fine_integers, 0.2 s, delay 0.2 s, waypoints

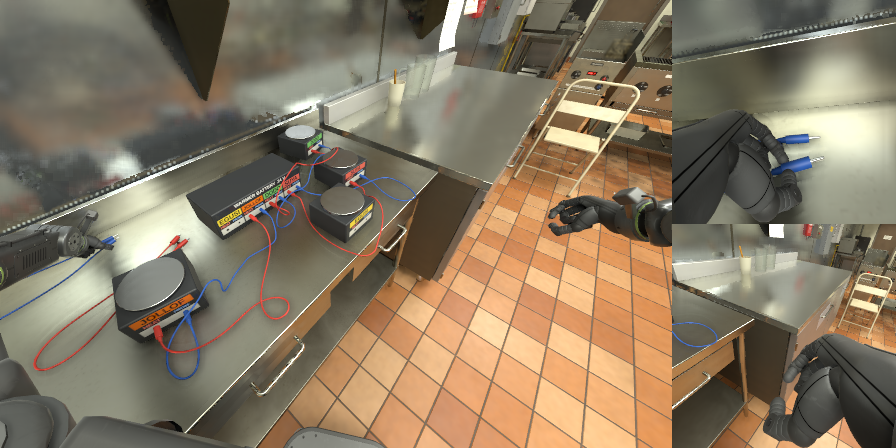R 561 -358 209, 20 51 -84, 94 -34 2, 10, tips 14 24 91, 14 56 92, 5 37 62, -8 34 55, -18 33 50. L 464 755 12, 45 -10 -89, -11 -99 6, 1, tips 15 -28 91, 16 -47 92, 6 -37 55, -9 -35 49, -18 -34 45. Base. Head 10 45. Camera 133 15 563, 70 12 -71, 17 -98 0
56051,-35772,20893,-22373,-15855,-6853,997,1444,2368,9083,1435,5577,9166,542,3672,6210,-824,3392,5548,-1829,3318,5002,46407,75509,1230,29757,-1371,7103,135,1456,-2790,9090,1580,-4689,9167,566,-3681,5502,-867,-3460,4942,-1800,-3401,4476,0,0,0,1749,7844

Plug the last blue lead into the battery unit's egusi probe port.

56033,-35780,20891,-22367,-15852,-6859,1015,1450,2371,9083,1419,5632,9140,541,3701,6227,-825,3394,5560,-1815,3336,4913,46385,75597,25,29799,-1218,7089,0,1481,-3176,8896,1566,-4360,9006,562,-3679,5580,-800,-3398,5071,-1757,-3401,4463,12,-22,-9,1733,7844
